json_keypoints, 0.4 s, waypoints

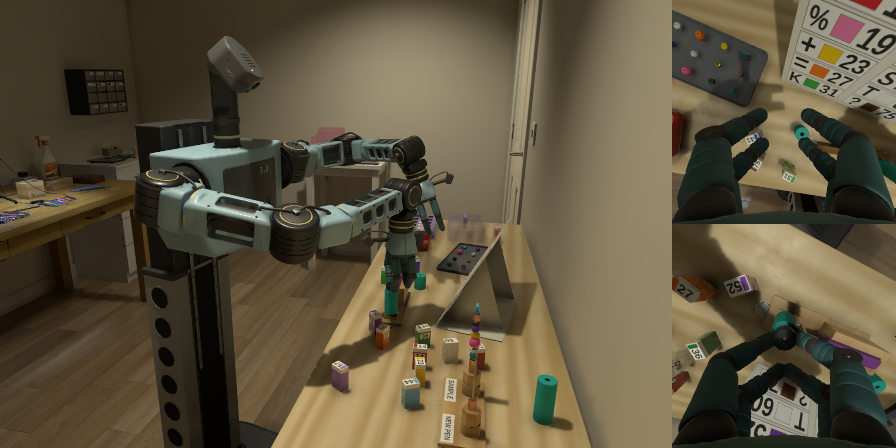R 443 129 96, 0 0 -100, -58 82 0, 17, tips 18 -15 131, 19 18 132, -19 5 127, -19 -5 128. L 444 386 172, 32 13 -94, 37 -93 0, 34, tips 19 25 131, 19 -25 131, -19 -25 131, -19 25 131. Base. Camera 826 -926 575, -45 85 -28, 89 46 -1
{"right": {"points": [442.4, 128.3, 215.5, 453.2, 113.4, 95.5, 431.8, 143.6, 95.5], "thumb": [18.1, -15.4, 131.1], "index": [18.6, 17.7, 132.0], "middle": [-18.6, 5.3, 127.4], "ring": [-18.6, -4.9, 127.6]}, "left": {"points": [405.5, 370.1, 284.4, 454.3, 360.8, 171.9, 434.3, 410.9, 172.0], "thumb": [19.0, 25.2, 130.7], "index": [18.6, -24.9, 131.2], "middle": [-18.6, -25.0, 130.7], "ring": [-18.6, 24.7, 131.3]}, "base": [0.0, 0.0, 0.000]}

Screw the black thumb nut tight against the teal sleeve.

{"right": {"points": [443.9, 127.1, 214.8, 448.9, 117.3, 94.8, 438.6, 137.0, 94.8], "thumb": [18.7, 9.4, 118.7], "index": [18.6, -19.5, 110.2], "middle": [-18.6, -16.9, 113.0], "ring": [-18.6, 17.4, 113.1]}, "left": {"points": [405.4, 370.3, 284.4, 454.3, 361.0, 171.9, 434.2, 411.1, 172.0], "thumb": [19.0, 25.1, 130.8], "index": [18.6, -25.2, 131.0], "middle": [-18.6, -25.1, 130.6], "ring": [-18.6, 24.6, 131.4]}, "base": [-0.1, 0.0, 0.000]}
